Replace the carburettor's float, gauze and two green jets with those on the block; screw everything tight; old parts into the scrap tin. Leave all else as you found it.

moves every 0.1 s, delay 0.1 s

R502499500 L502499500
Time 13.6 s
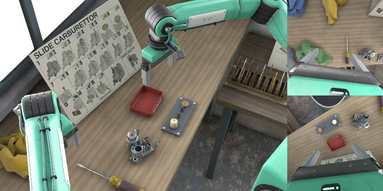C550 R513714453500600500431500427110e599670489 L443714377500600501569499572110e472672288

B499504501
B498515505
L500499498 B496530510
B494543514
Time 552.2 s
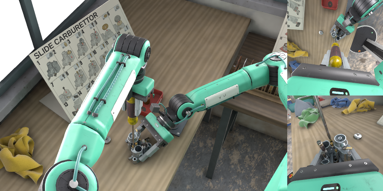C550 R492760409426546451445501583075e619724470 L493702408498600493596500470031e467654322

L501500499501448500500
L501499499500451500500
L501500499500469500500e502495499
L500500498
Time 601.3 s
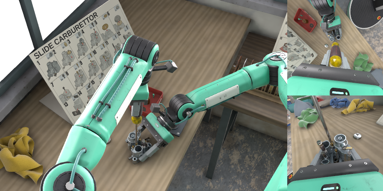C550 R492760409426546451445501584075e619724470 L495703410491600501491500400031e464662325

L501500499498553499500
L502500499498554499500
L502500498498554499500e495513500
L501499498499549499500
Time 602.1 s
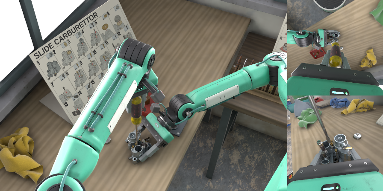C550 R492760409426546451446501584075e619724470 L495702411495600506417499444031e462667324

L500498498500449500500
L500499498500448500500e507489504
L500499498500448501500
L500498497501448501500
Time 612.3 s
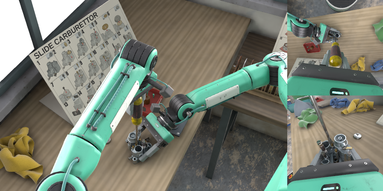C550 R492760409426546451445501584075e619724470 L495703411495600508417500445031e461668323

L500493498499501500500
L500494498499474500500
L500497498500456501500e506489503
L500498498500449501500
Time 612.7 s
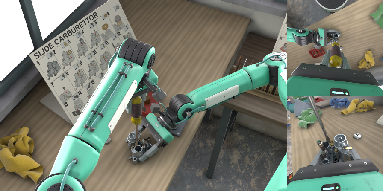C550 R492760409426546451446501584075e619724470 L495702411495600506423500436031e462666324

L500498498500448500500e507488503
L500499498500448500500
L500498497500448501500
L500499497500448501500e507490503
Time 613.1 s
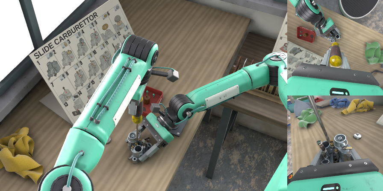C550 R492760409426546451446501584075e619724470 L495702410492600500490499400031e465661325

L501499497501448500500
L501499498501447500500e506491502
L501499498500447500500
L501499498500448500500e505492502
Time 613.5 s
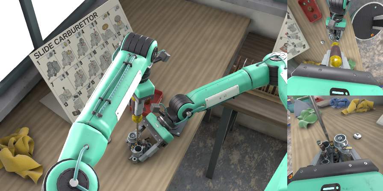C550 R492760409426546451446501584075e619724470 L495702410494600494564500423031e468657326

L501500498500448500500
L501499498500447500500e504492499
L502500498500447501500
L502500499501448501500e503492497
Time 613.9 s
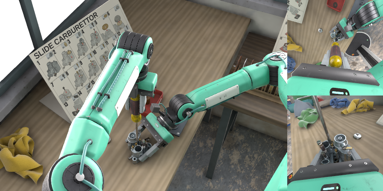C550 R492760409426546451446501584075e619724470 L495702410500600491600499492031e469653325

L501500499501451500500
L500500499500469500500
L500500498500489500500
L500500498
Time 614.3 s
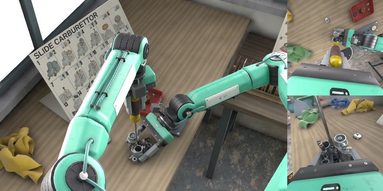C550 R492760409426546451446501584075e619724470 L496703410504600492589500546031e470651324

L499500497
L498500496
hold
L500501498
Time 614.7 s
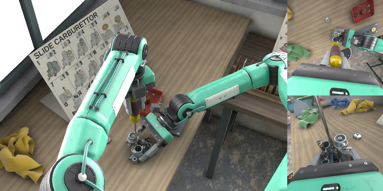C550 R492760409426546451445501584075e619724470 L495703409505600493588499547031e469651323

L501501499
hold
hold
hold
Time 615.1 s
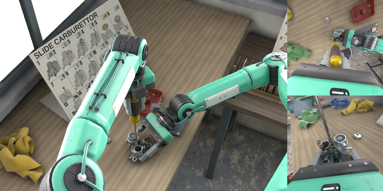C550 R492760409426546451446501584075e619724470 L496703409504600493589499546031e469651323

L500500499500522500500e501503505
L500499499500545500500
L500499499500553500500e498511507
L500499499500554500500
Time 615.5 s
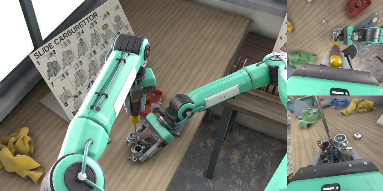C550 R492760409426546451446501584075e619724470 L495704410500600492600500506031e469653325

L500499499500554499500e496512504
L500499499500553499500
L500499499500554499500e495511501
L500499499499554498500
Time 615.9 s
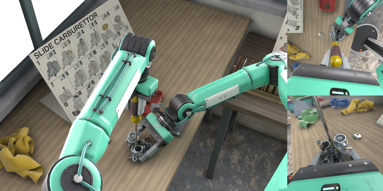C550 R492760409426546451446501584075e619724470 L495704410493600494573501432031e467657326

L500499499499553498500e494512500
L501500499499553498500
L502500499499554499500e494511499
L502499499499554499500
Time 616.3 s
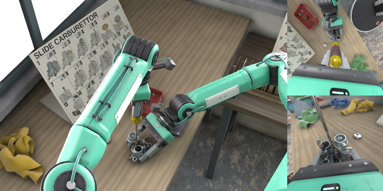C550 R492760409426546451445501584075e619724470 L495704410490600500501501400031e464662325

L501500499498554498500
L500500498498554499500e493514498
L501500498499553499500
L501499498499549500500
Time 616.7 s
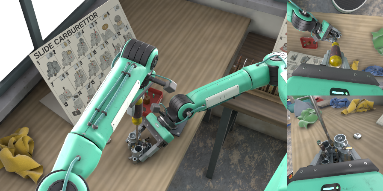C550 R492760409426546451445501584075e619724470 L495704411494600507428500430031e461667323

L501496498498528500500
L500493498499501500500e503495502
L500494498499474500500e506487502
L500497498500456500500
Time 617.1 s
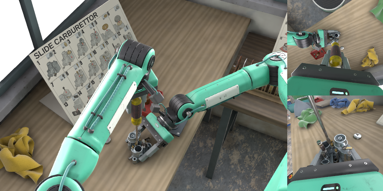C550 R492760409426546451446501584075e619724470 L495702411496600507413500451031e462666323

L500498498500449501500
L500498498500448501500e507489504
L500498498500448500500
L500498497501447500500e506491503
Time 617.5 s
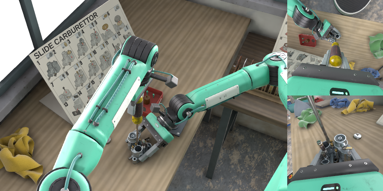C550 R492760409426546451446501584075e619724470 L495702410492600502471499404031e464662325

L500499497500447501500
L501499497500448501500e507490503
L501500498500448500500
L501499498501448500500e505492502
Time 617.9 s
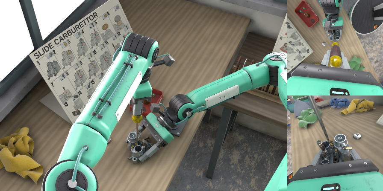C550 R492760409426546451446501584075e619724470 L495702410492600495547500412031e467658326

L501499498501447500500
L501499498500447500500e505492500
L501500498500448500500
L501500498500448500500e504492498
